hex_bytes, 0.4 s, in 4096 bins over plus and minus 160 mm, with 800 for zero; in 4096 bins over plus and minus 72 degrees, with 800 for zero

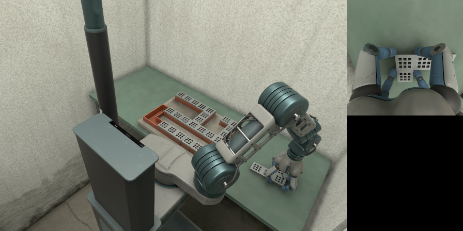R 506 840 575, 0 100 0, -16 0 99, 68, tips 0 -42 156, 44 0 156, 0 45 156, -44 0 156. Base. Camera 857, 4 66 75, 100 -6 0

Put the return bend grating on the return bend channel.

8098077828047FB807AC38008008008008008008007F27FA800800800800800800
